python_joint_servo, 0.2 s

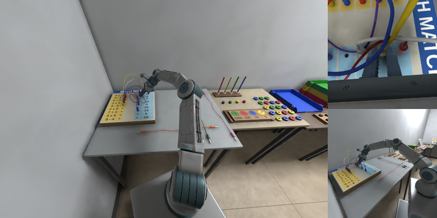R joints 35 61 51 61 -2 60 -78, 752 0 64, 23 63 -74, 94 -33 1, 12. Torso joints 371. Base. Head -23 43. Camera -3 117 588, 67 -29 -68, -39 -92 0
arm.servo_j([0.611, 1.059, 0.892, 1.066, -0.031, 1.052, -1.361])
arm.gripper.move(0.012)
torso.move(0.371)
base.move(0.000, 0.000, 0.000)
head.move(-0.406, 0.749)

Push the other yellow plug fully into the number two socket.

arm.servo_j([0.599, 1.070, 0.875, 1.059, -0.046, 1.053, -1.357])
arm.gripper.move(0.000)
torso.move(0.370)
